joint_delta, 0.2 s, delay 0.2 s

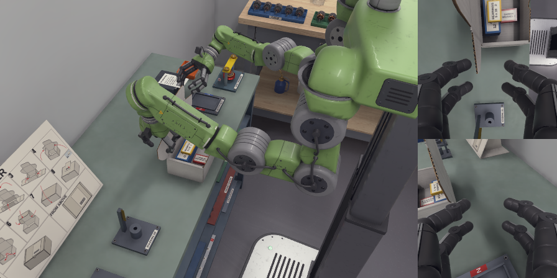R joints 26 25 41 18 100 -117 29, 629 -219 1006, 24 85 -47, 96 -28 0, 44, tips 19 -30 146, 18 30 146, -18 29 146, -18 -30 147. L joints 4 -10 86 39 80 -151 67, 523 155 1071, 2 -28 -96, -100 -1 -2, 43, tips 18 30 147, 18 -30 147, -18 -29 147, -18 30 147. Torso joints 799. Base. Camera 56 866 1921, 28 -65 -70, -91 -42 2

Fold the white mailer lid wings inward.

R501498502500502498501501t500500499i500500500m500500500r500500500 L504559470461489534521501t500499500i500500500m500500500r500500500 B500500500
